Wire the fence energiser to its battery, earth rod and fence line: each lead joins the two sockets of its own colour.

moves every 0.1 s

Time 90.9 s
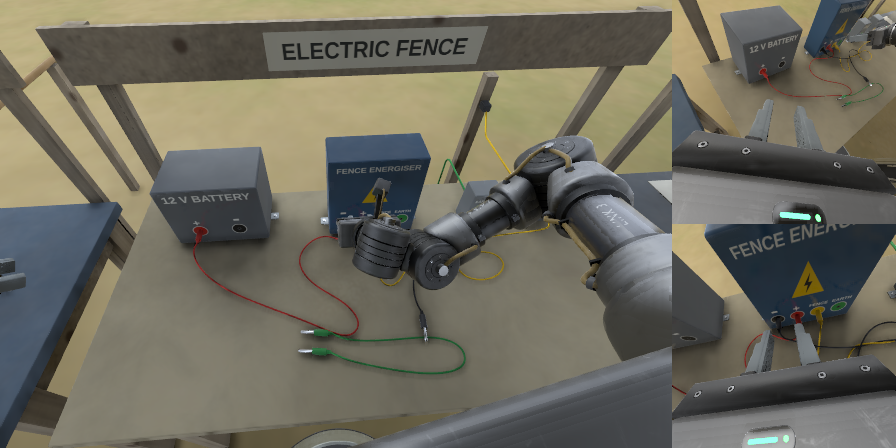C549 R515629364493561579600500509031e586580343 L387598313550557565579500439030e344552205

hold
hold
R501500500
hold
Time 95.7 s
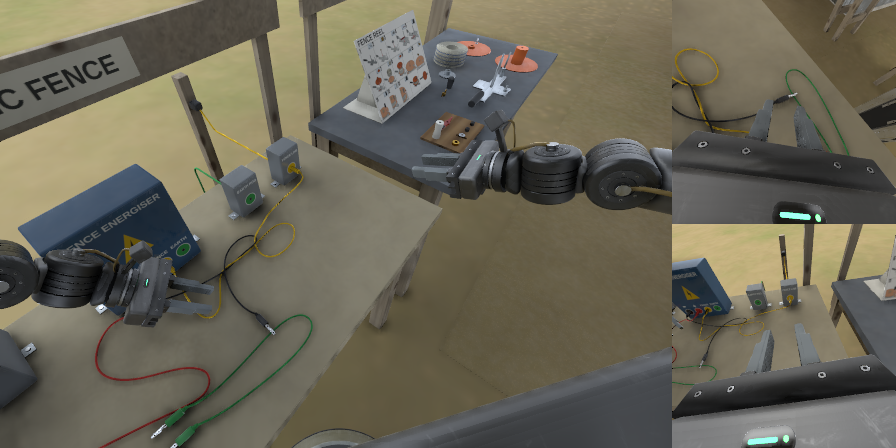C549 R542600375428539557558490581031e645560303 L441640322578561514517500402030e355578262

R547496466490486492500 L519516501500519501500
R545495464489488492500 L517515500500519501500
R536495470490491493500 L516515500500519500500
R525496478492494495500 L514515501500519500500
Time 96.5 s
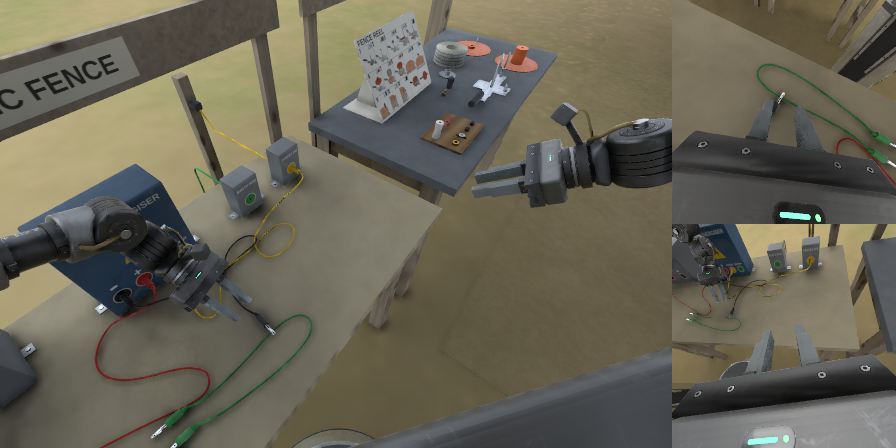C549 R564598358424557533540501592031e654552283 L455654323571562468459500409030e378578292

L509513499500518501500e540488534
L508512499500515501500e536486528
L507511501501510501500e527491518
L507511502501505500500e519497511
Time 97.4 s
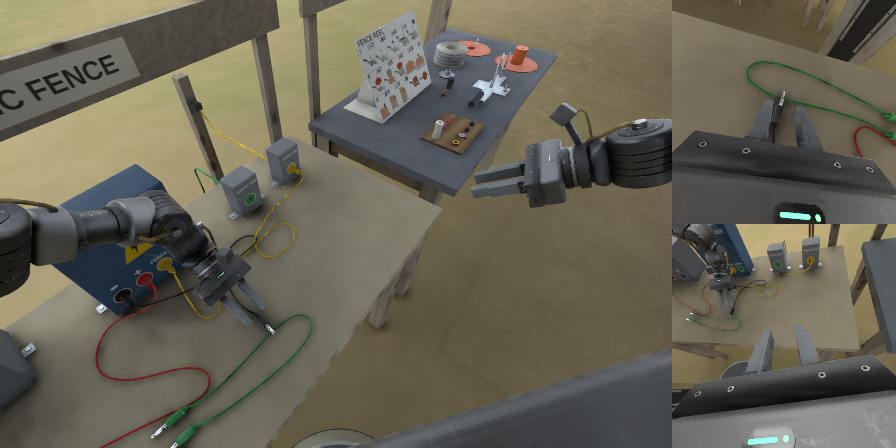C549 R564598358424557533540500592031e654552284 L459661323563563454441500419030e396574306

L502504501500505500500
L505510502500512500500
L506514502500512500500
L504516501
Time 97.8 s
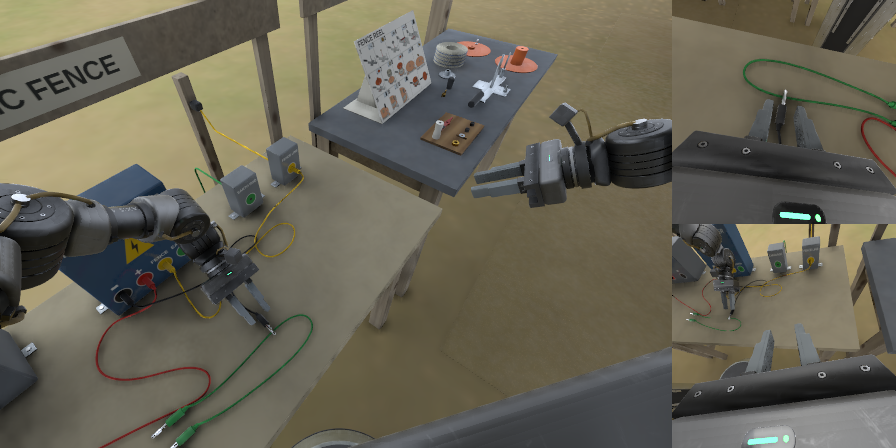C549 R564598358425557533540500592031e654552284 L461664324557563447432500427030e407574311

L501514499
L499511498
L498506499
hold
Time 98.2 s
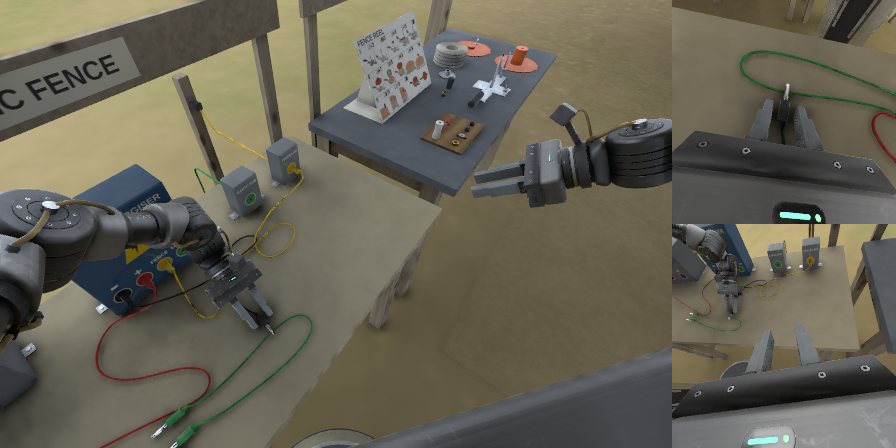C549 R564598358425557533540500592031e654552284 L461669324556563446431500428030e410577311

hold
R501500500
L500500500500501500470
hold
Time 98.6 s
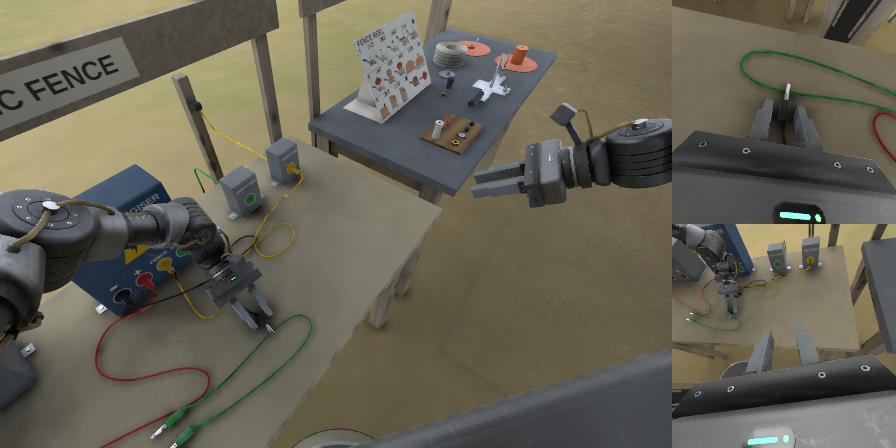C549 R564598358424557533540501592031e654552284 L461669324556563446431500428030e410577311

hold
hold
hold
hold
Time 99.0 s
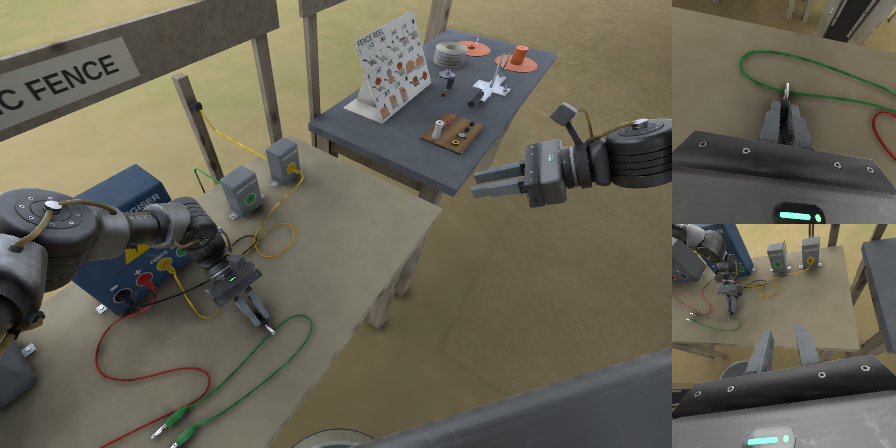C549 R564598358424557533540501592031e654552284 L461669324556563446431500428012e410577311

L499491500500499500500
L498483500500497500500
L498481501500491500500
L499484501500485499500
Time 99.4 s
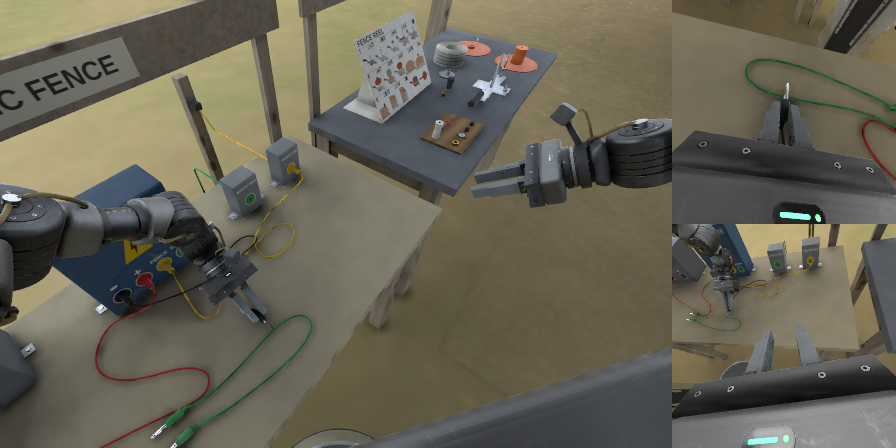C549 R564598358424557533540501592031e654552284 L460663324560563451437500422012e403573309

L498486503500481499500
L497486503500480500500
L496486503500480500500
L496486504500480500500
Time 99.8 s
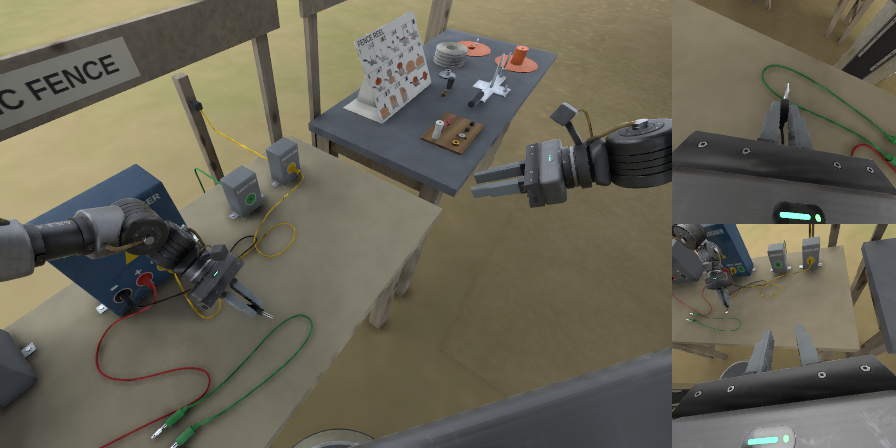C549 R564598358424557533540501592031e654552284 L459657326572563471463500407012e385574299

L494487503500480499500
L493488503500481499500
L492489503500481500500
L491490504500480500500e474500473
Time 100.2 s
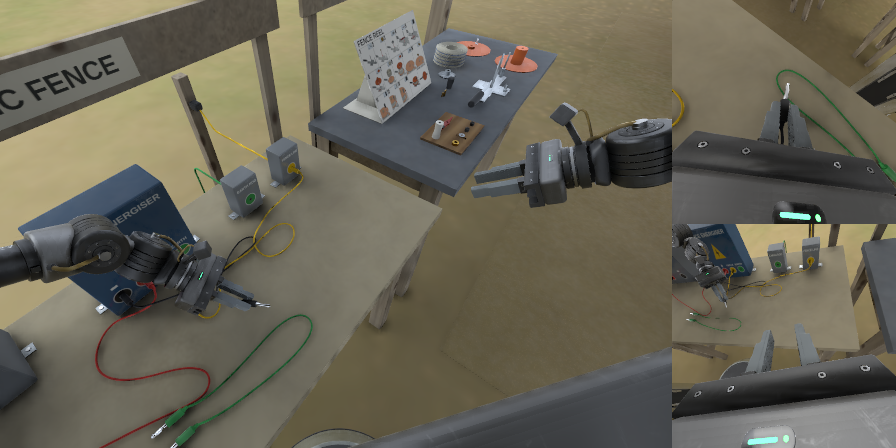C549 R564598358424557533540501592031e654552284 L457653327577563490487500401012e372576287

L489491504500480500500e476500473
L488491503500481500500
L488492503501481500500
L487493503501480500500
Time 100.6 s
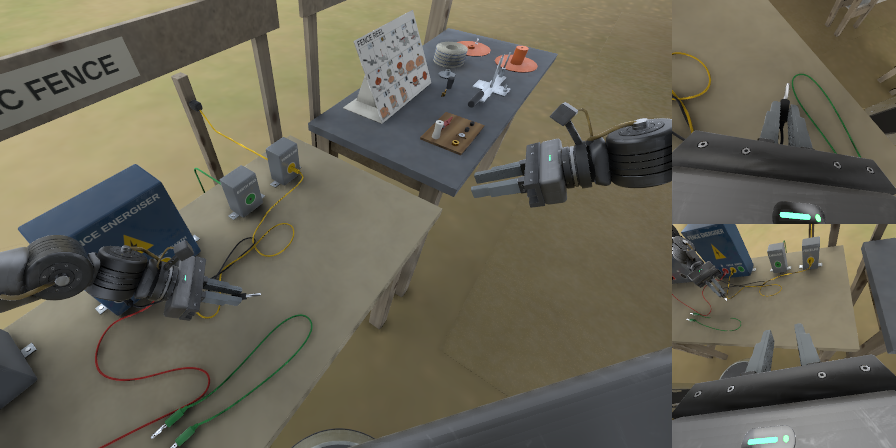C549 R564598358424557533540501592031e654552284 L452649329577563512516500401012e362577276

L486495503500480499500
L485495503500481499500
L485496502500481500500
L485496503500481500500
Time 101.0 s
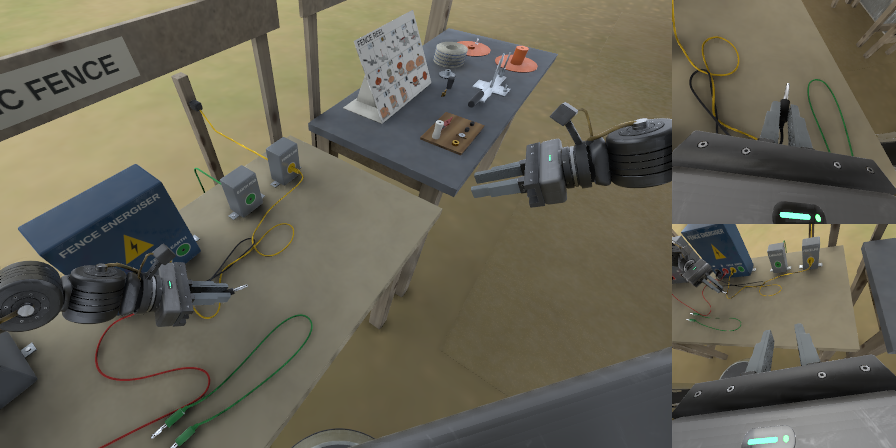C549 R564598358424557533540501592031e654552284 L445647330570563534543500410012e356578265

L484497503500481500500
L484497502500481500500
L484497502500481500500
L484497502500480500500
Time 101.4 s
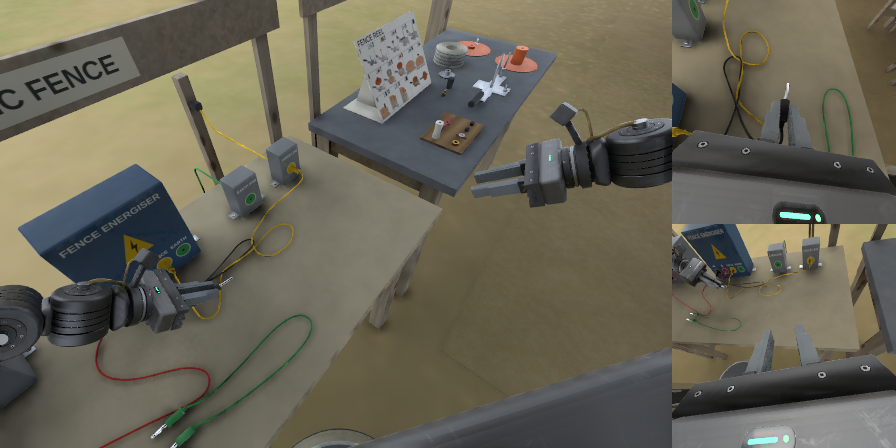C549 R564598358424557533540500592031e654552284 L438645331556563554569500428012e353579257

L483497502501480500500
L483497502501480500500
L483497502500481500500e498501493
L484497501500481500500
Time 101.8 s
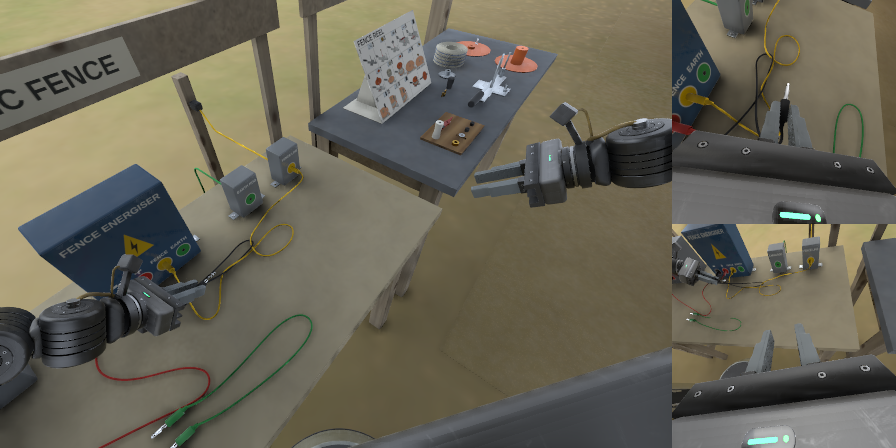C549 R564598358424557533540500592031e654552284 L430644332538563568587500451012e351581252

L485497501500483501500
L487498501500486501500
L490498501500489500500
L494499500500493500500
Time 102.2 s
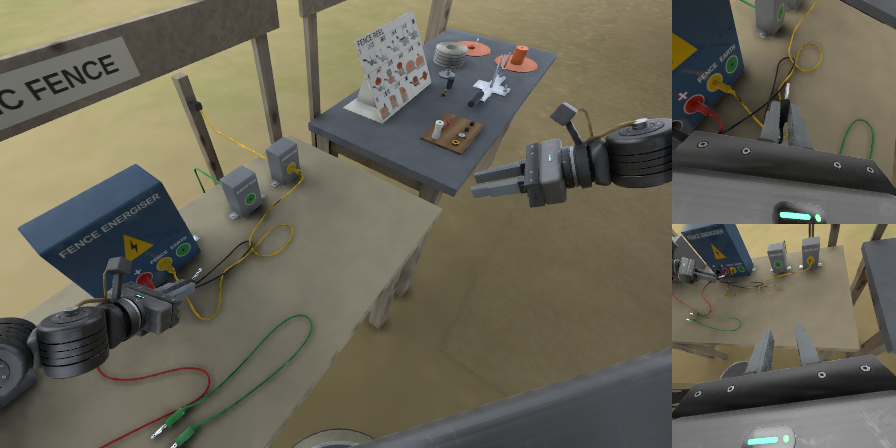C549 R564598358424557533540500592031e654552284 L426643332525563573595500467012e351582251

L497499500500497500500
L499500500500499500500
L500500500
hold
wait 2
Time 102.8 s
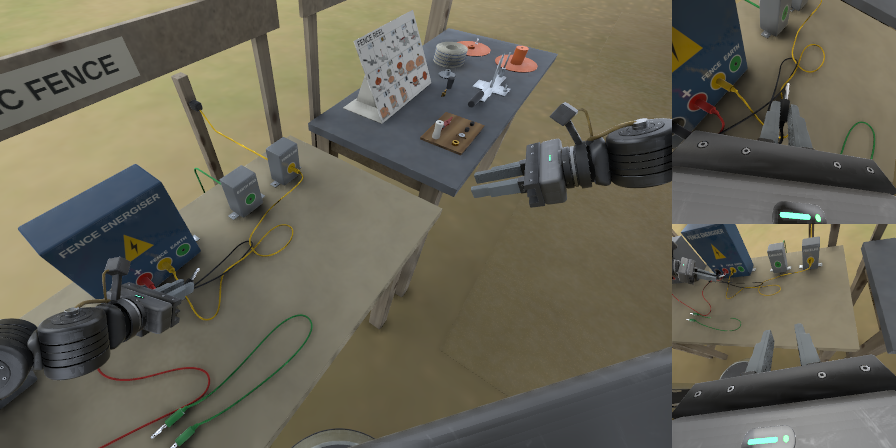C549 R564598358424557533540500592031e654552284 L425643332523563574595500470012e352583251

B500500503
B500500514
B500500530
R498500500 L498500499 B500500546
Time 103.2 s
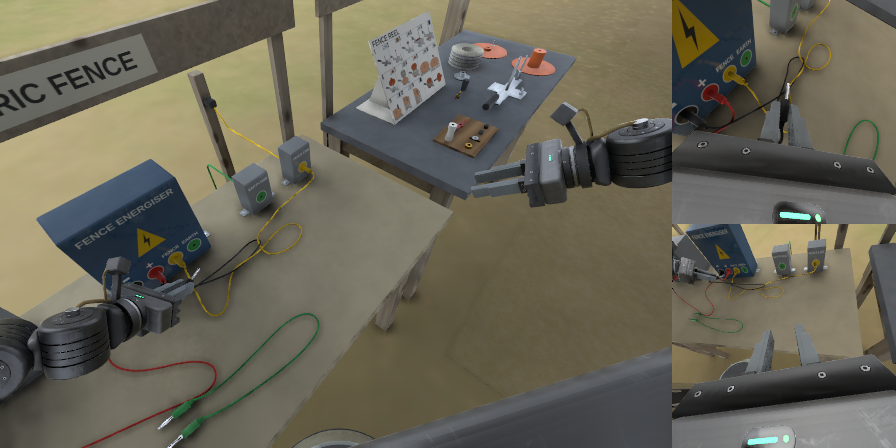C549 R564598358424557533540501592031e654552281 L425643332523563574595500470012e351583253

B499500557
R497499500 B499500566
L499500499 B499500570
R500500500 B500500572
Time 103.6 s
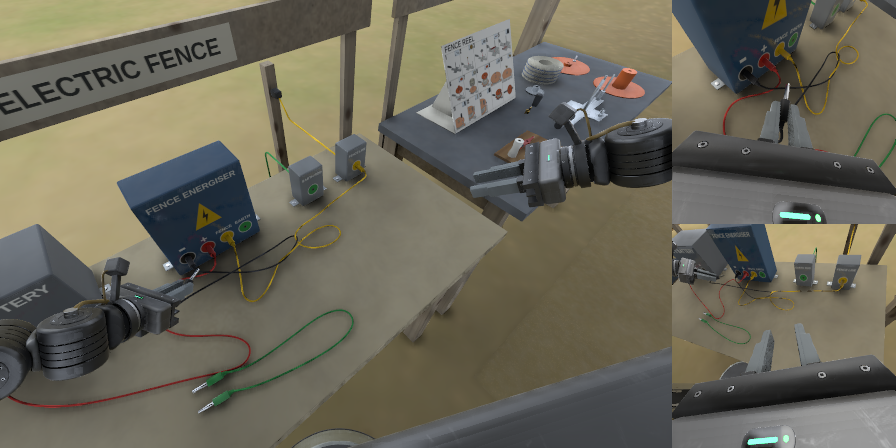C549 R564598358424557533540501592031e656552280 L425643332523563574595500470012e352582254

B500500571
R500500500 B500500566
B499500557
B499500546
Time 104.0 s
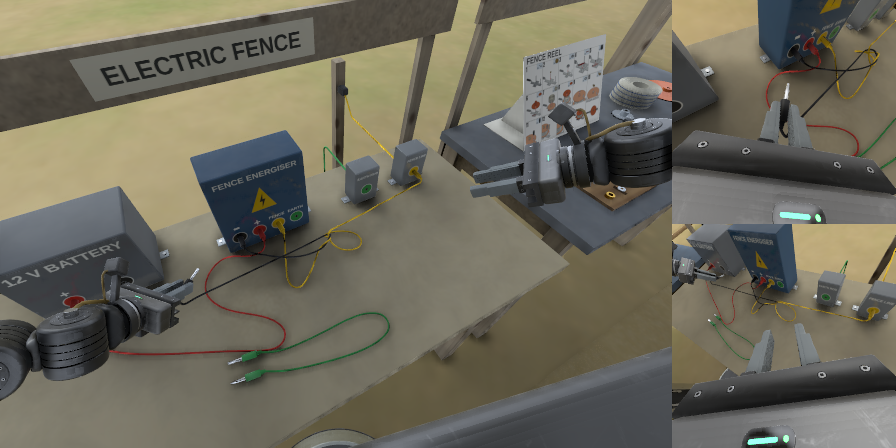C549 R564598358424557533540501592031e654552284 L425643332523563574595500470012e352582250

L500499499 B500500530
R502500499 L501499500 B500500515
R503500500 L502500501
hold
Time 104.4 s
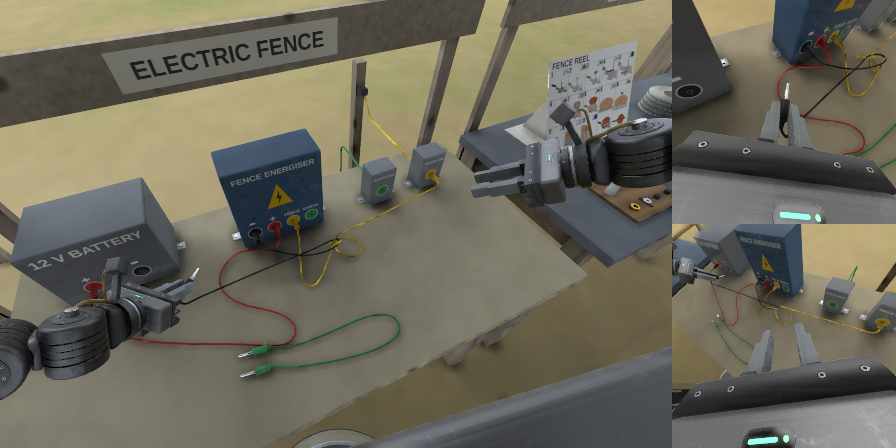C549 R564598358425557533540501592031e654552284 L425643332523563574595500470012e351583250

hold
hold
hold
hold
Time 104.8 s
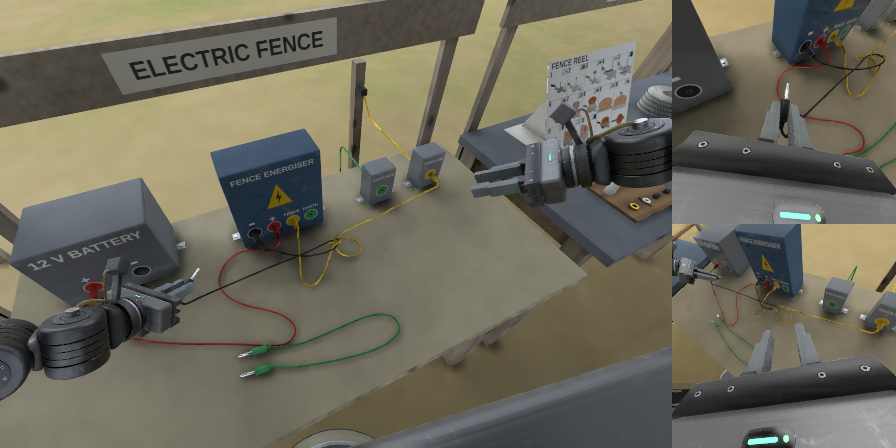C549 R564598358424557533540500592031e654552284 L425643332523563574595500470012e352583251

hold
hold
L491502498
L482504496500498500500
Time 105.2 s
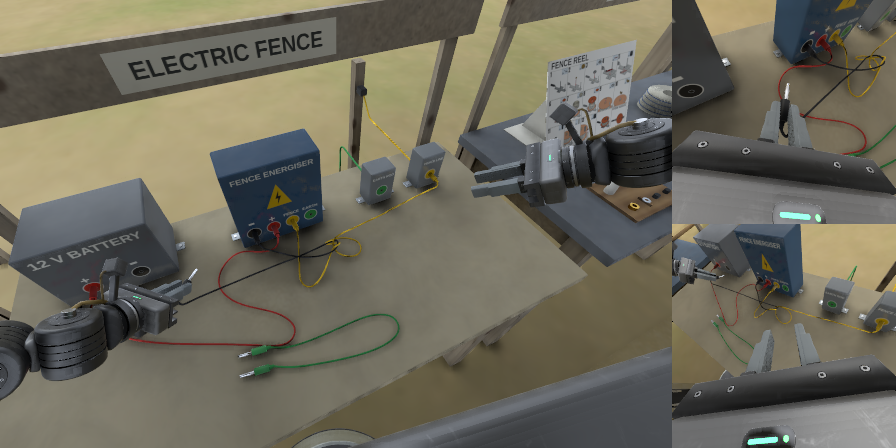C549 R564598358424557533540501592031e654552284 L422644332523563574596500471012e351582249

L478505495500492500500
L479505495500486500500
L479504496500482500500
L479505497500482500500
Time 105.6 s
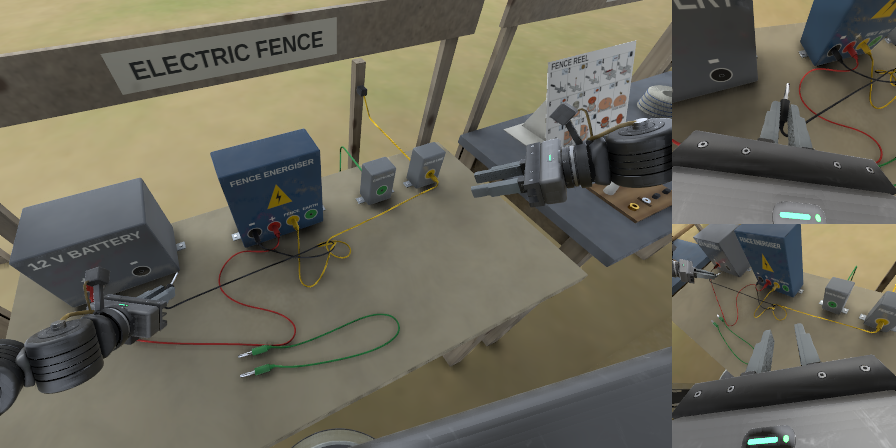C549 R564598358424557533540500592031e654552284 L415645330510563577599500487012e351584245

L479506498500482501500
L478506498501482501500
L479507498501482500500
L480508499500482500500e508517503
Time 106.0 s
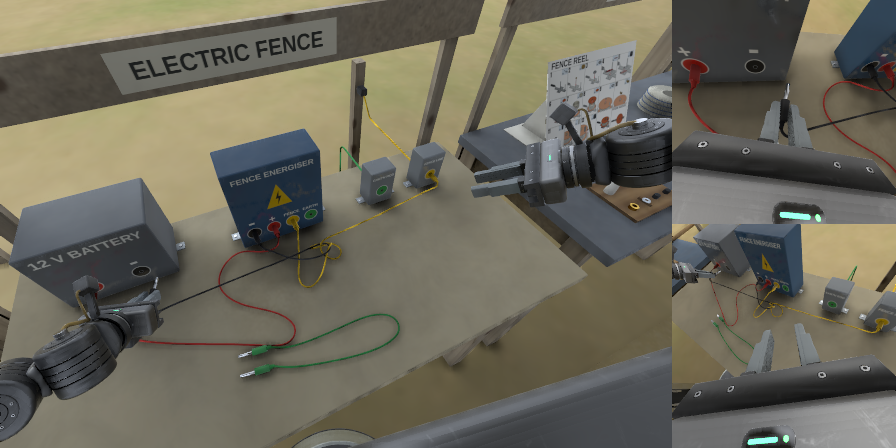C549 R564598358424557533540500592031e654552284 L405649329487563577599500517012e352590243

L481509501500482500500e511519508
L482511502500482501500
L484514503500485501500
L487515506500489500500
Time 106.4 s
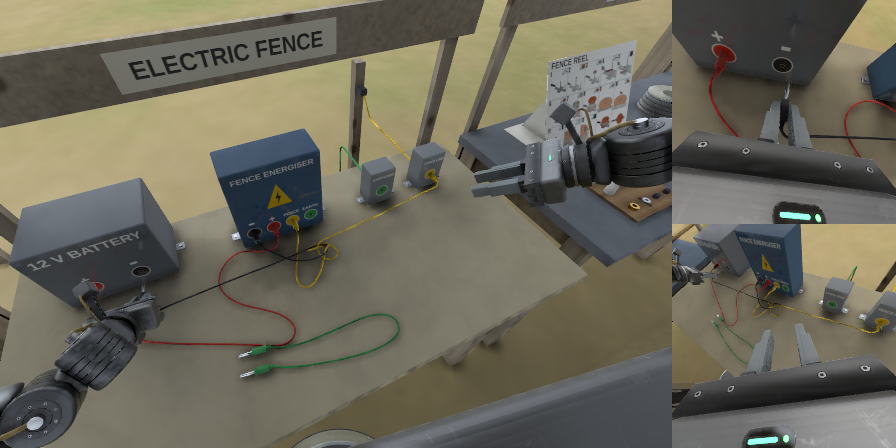C549 R564598358424557533540501592031e654552284 L399653329471563572593500538012e357598247

L490514508
L494512507
L497507503500500500500
hold
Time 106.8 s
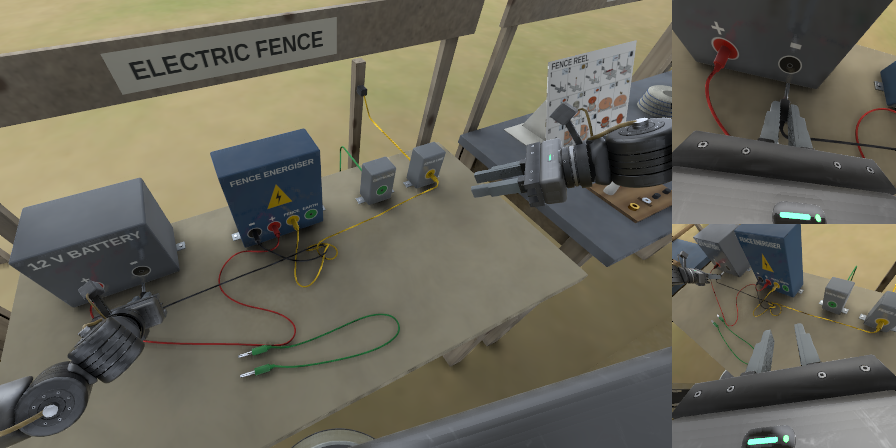C549 R564598358424557533540500592031e654552284 L396658332467563570591500542012e359601247

hold
hold
L500500500
L498500503
L496499508
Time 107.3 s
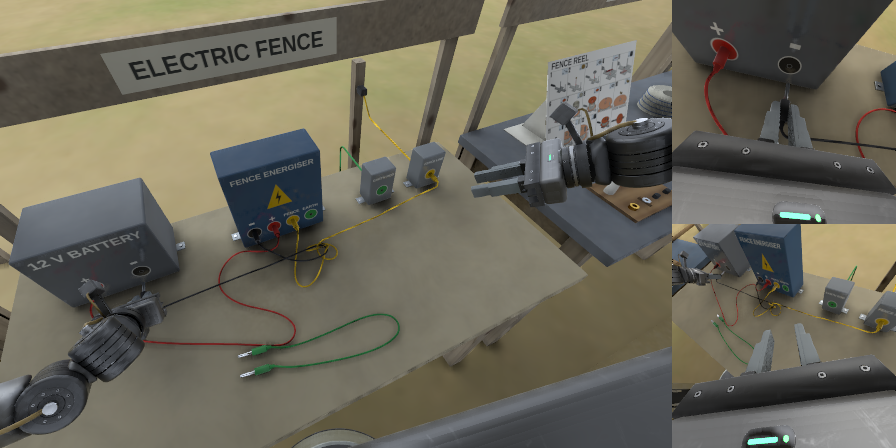C549 R564598358424557533540500592031e654552284 L395658333467563570591500542012e359601247

L493499512
L493499513
L494500511
L495500509
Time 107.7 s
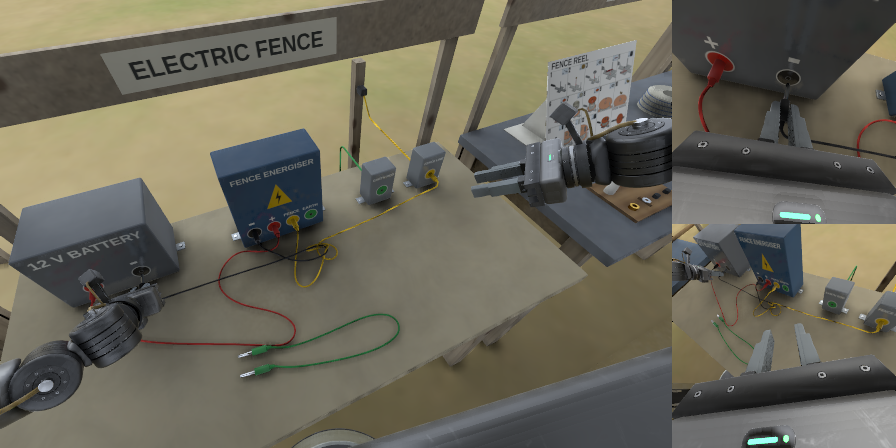C549 R564598358424557533540501592031e654552284 L393658338467563570591500542012e359601246

L495500509
L495499509
L496500507
hold
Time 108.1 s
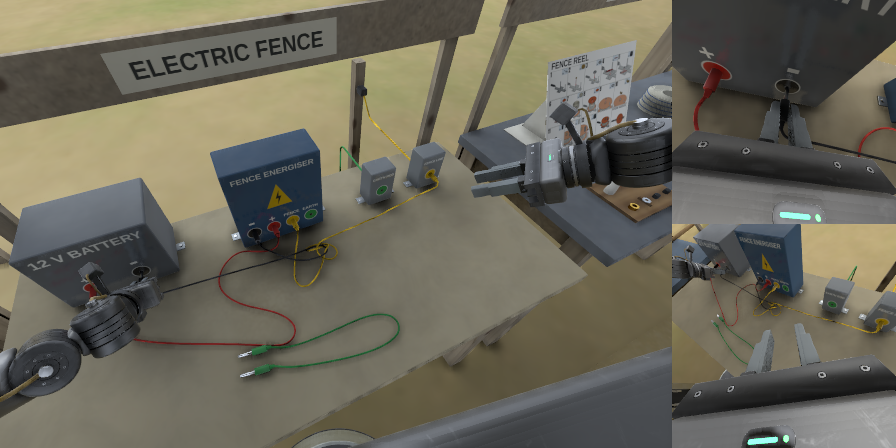C549 R564598358424557533540500592031e654552284 L391658341467563570591500542012e360602247

hold
hold
hold
L497499506
L494499512
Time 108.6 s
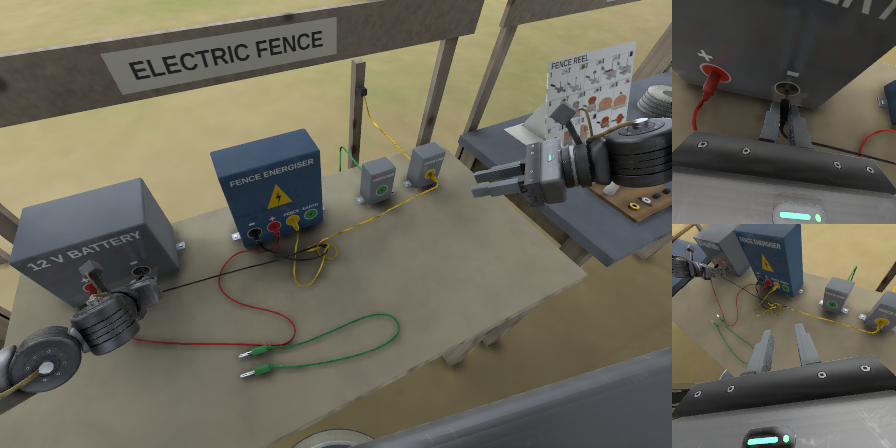C549 R564598358424557533540500592031e654552284 L391658342467563570591500542012e360602247

L493499515
L493500516
L492500517
L491500518
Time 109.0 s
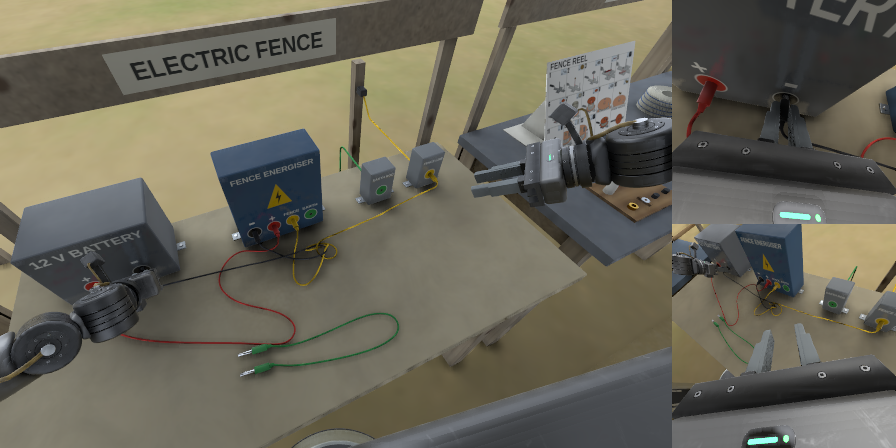C549 R564597358424557533540500592031e653552285 L388658348467564570591501542012e361603250

L493500515
hold
hold
hold
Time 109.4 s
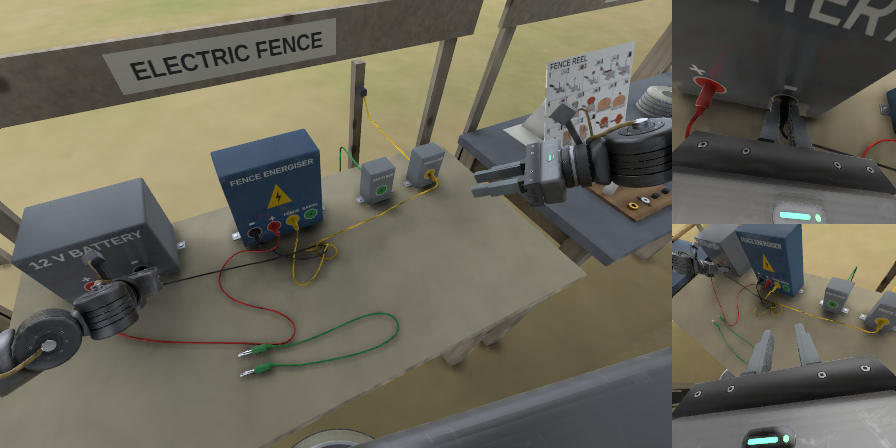C549 R564597358424557533540500592031e653552285 L388658348467564569591501542012e361603251

L497499505
L500499500
L500499499
L501499499
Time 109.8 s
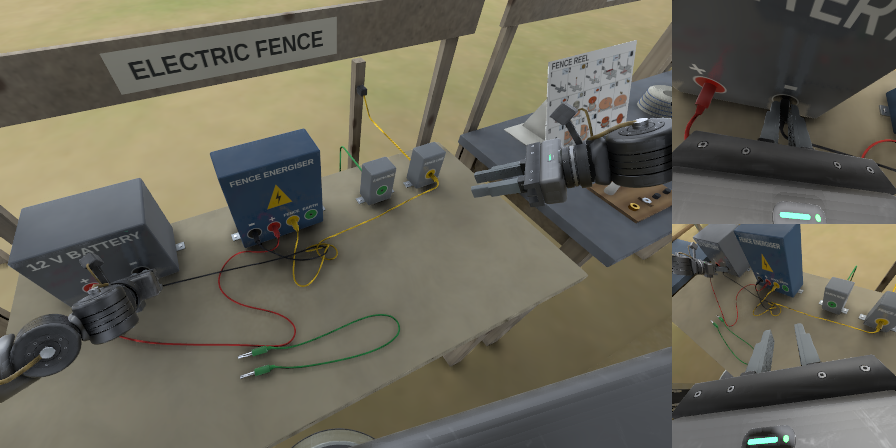C549 R564598358424557533540501592031e654552283 L389658346467563570591500542012e361603248

hold
hold
L500500500500500500500
hold
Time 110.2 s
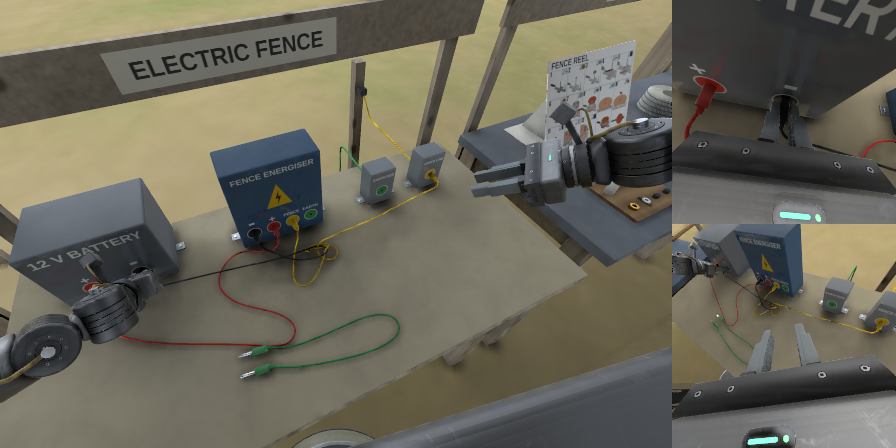C549 R564598358424557533540500592031e654552284 L389658347467563570591500542012e361603249

hold
hold
L500500499500500500518
hold
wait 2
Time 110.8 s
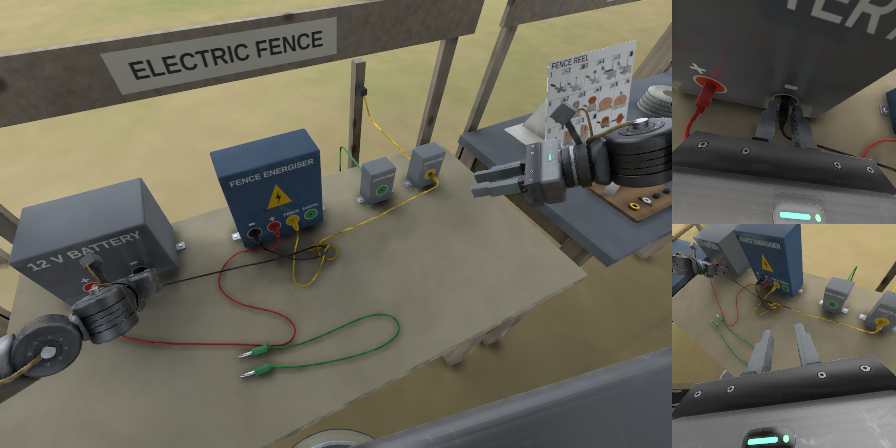C549 R564598358424557533540501592031e654552284 L389658346467563570591500542028e361603248

hold
hold
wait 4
L500499501
hold
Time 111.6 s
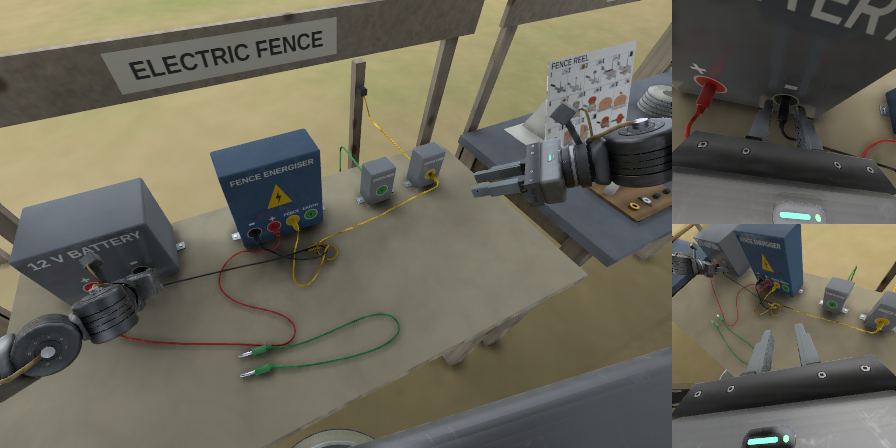C549 R564598358424557533540500592031e654552284 L389658347467563570591500542030e361603249

L500500501501500500500
hold
hold
R490506495500498500500 L503489492
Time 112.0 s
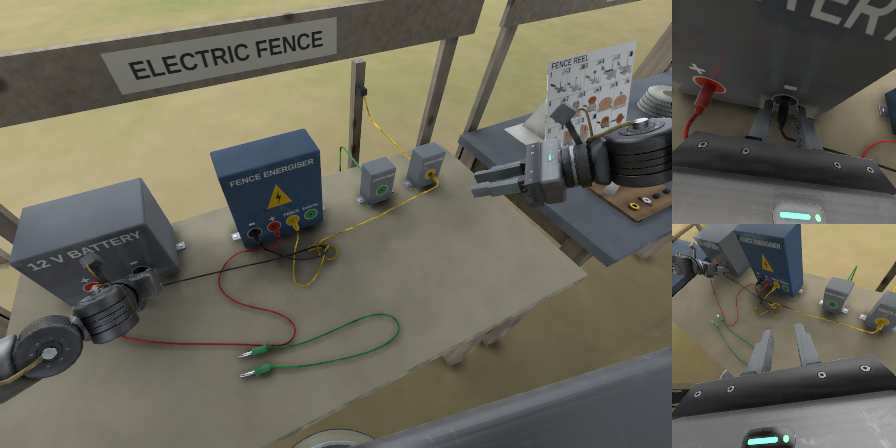C549 R564598358424557533540500592031e654552284 L389658347467563571591500542030e361603249

R480513489500495500500 L506479485500501500500
R468519483500493500500 L506471480500507500500
R462524480500492500500 L506469480501513500500
R458526479500491500500 L504468482501517500500
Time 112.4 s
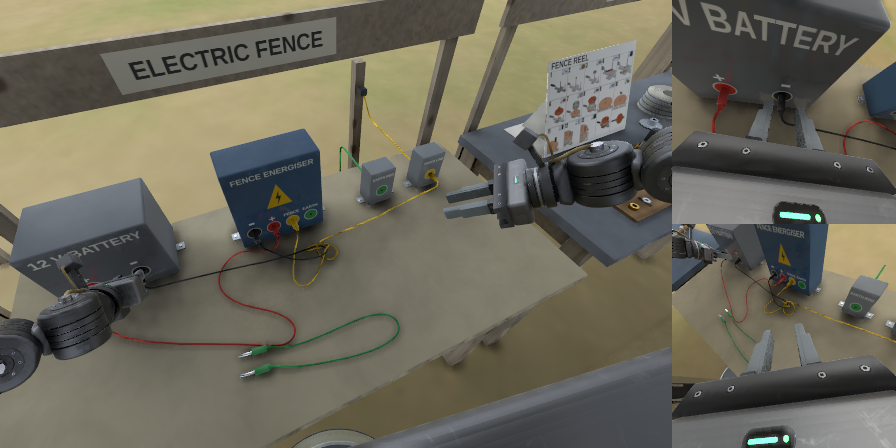C549 R552605352422557526531500595031e651555291 L391647340474562574594500534030e355597242

R457527478500490500500 L502467483501518500500
R458526478500490500500 L500468483501519500500
R459526478500491500500 L499468482501519500500
R459525478500491500500 L498468482501519500500
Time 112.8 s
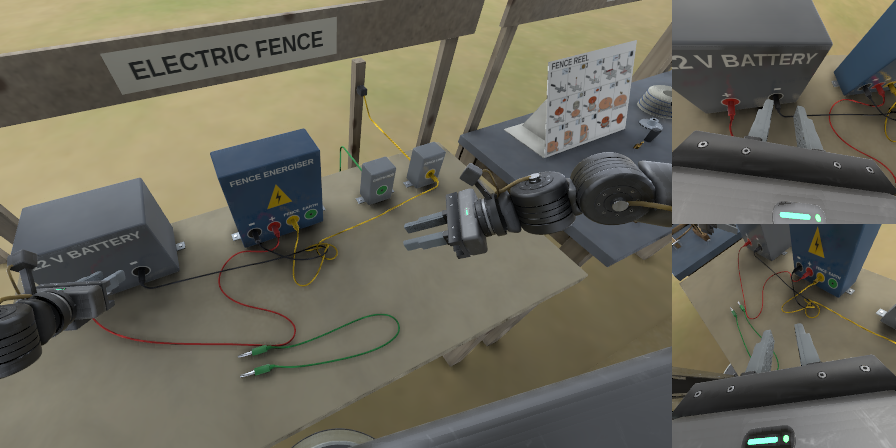C549 R532618341419557513516501599031e644562303 L392632331497561579600500504030e347582231

R459526478500491500500e474520533 L497467482501519499500
R459526479500491500500 L496467483501519499500
R459526479500490500500 L495468483501520500500
R459527479500490500500 L496468483501520500500
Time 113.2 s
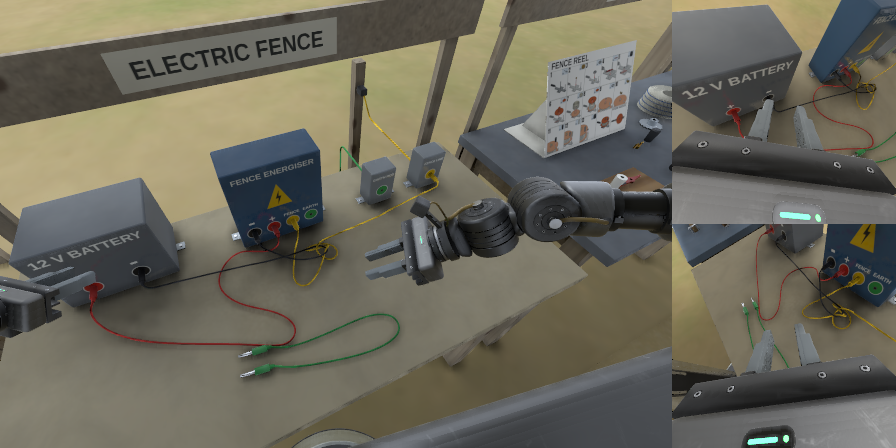C549 R514629332418557501502501600031e633572317 L390618324519560578597500476030e344566218

R459526479500491500500 L496468482501519499500
R459526479500491499500 L496467482501519499500
R458526477501490499500 L495467482501519500500
R460527479501491500500e459525519 L496472484501517500500
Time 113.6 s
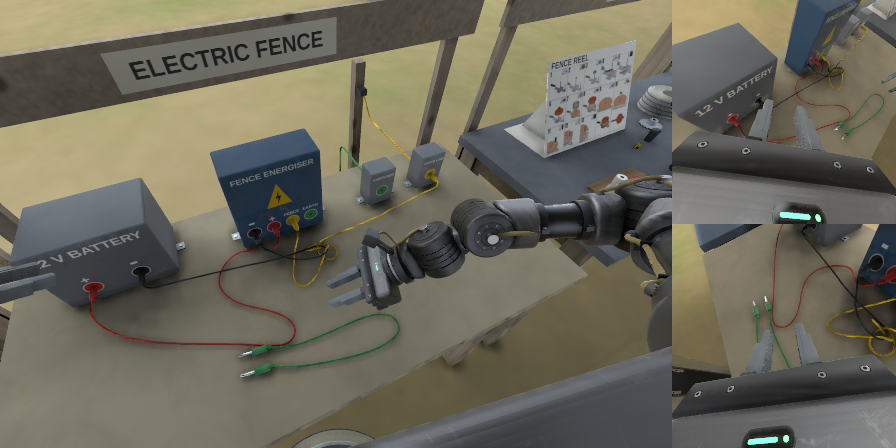C549 R496640323419557490488500599031e616584327 L388604316540558571587500451030e344554208

R461528479500491500500 L497476487501514499500
R462529480500491500500 L498483491501510499500
R463530481500491500500 L498488494501507500500
R468529483500492500500 L499494497
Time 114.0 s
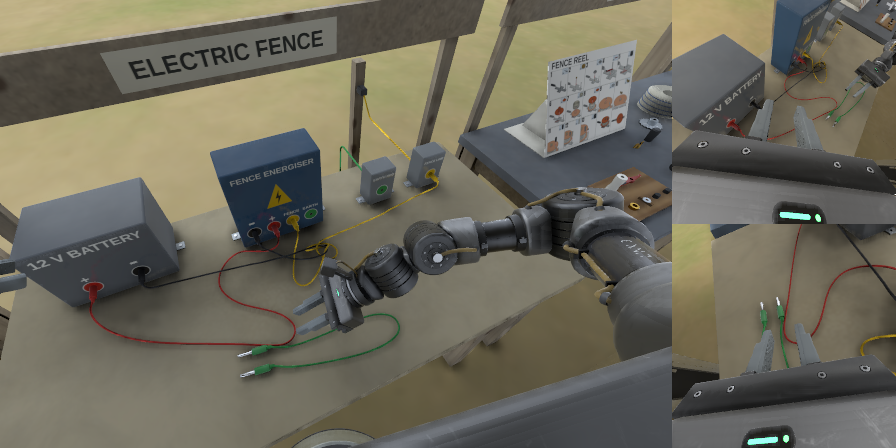C549 R480653315421557479475500597031e598595333 L387598312549557565579501439030e344550204

R474525486500493500500
R482519490500496500500
R489512494 L501500500
R495506497
